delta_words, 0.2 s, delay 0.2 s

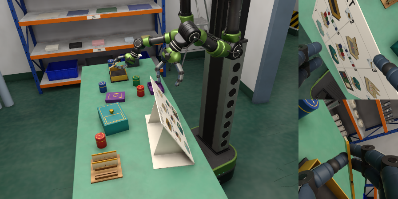R -281 725 1593, -94 31 -14, -34 -90 28, 0, tips 0 -7 144, 12 8 146, -12 8 147. L 63 532 970, -15 93 -35, -92 1 40, 72, tips 0 45 145, 12 -44 147, -12 -44 147. Base. Camera 867, -2 54 84, 100 5 0

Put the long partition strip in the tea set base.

R left 6 up 9 away 13 tipnear 5 cw 12 tipright 9t500515492i500485492m500485492 L right 0 tipaway 0 open 1t500501500i500500500m500500500 B500500500
